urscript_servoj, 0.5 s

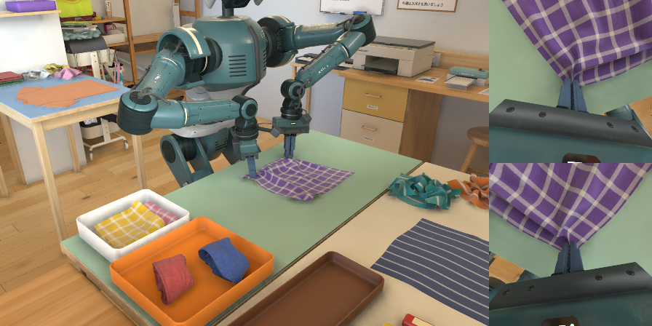R joints 70 59 -94 138 -115 76 37, 289 -169 18, 5 13 -99, 70 -71 -6, 2. L joints 103 12 -123 126 75 -54 82, 286 10 19, 7 -12 -99, -57 -82 6, 2. Torso joints 293. Base. Camera 1028 -982 565, -62 66 -42, 73 69 -1
servoj([1.2149, 1.0355, -1.6480, 2.4167, -2.0071, 1.3250, 0.6397]) # right
rq_move(249) # right
servoj([1.7917, 0.2083, -2.1431, 2.1978, 1.3060, -0.9406, 1.4368]) # left
rq_move(249) # left
set_torso([0.293])
set_base([0.000, 0.000, 0.0000])

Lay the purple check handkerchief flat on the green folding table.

servoj([1.2002, 1.0412, -1.6624, 2.4625, -2.0720, 1.3483, 0.6918]) # right
rq_move(248) # right
servoj([1.8043, 0.2115, -2.1674, 2.2418, 1.2665, -0.9508, 1.4026]) # left
rq_move(244) # left
set_base([0.000, 0.000, -0.0001])
